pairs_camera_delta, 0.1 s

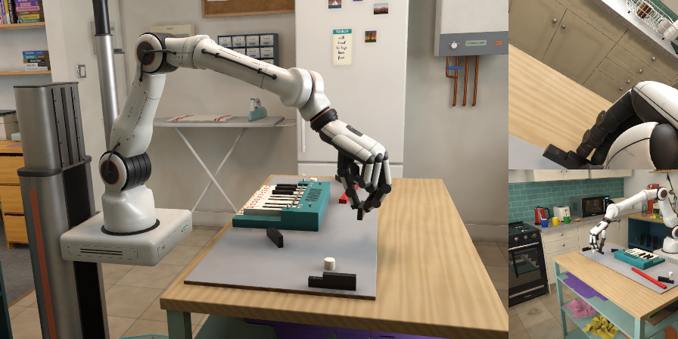R 246 72 1108, 4 97 23, 92 5 -40, 7, tips 20 52 177, 34 79 179, 9 82 178, -14 58 85, -30 57 77. Base. Camera 434, -3 -97 -22

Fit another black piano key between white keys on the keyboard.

position x=-22 y=-21 z=+26 rotation rx=+0.3 ry=+9.3 rz=+2.6 grip=-7 thumb thumb_x=+2 thumb_y=+13 thumb_z=-4 index index_x=-1 index_y=-7 index_z=-2 middle middle_x=+0 middle_y=-5 middle_z=-2 ring ring_x=-1 ring_y=+1 ring_z=-4 little little_x=+0 little_y=+1 little_z=-3 | base forward=+0 left=+0 turn_left=+0.0
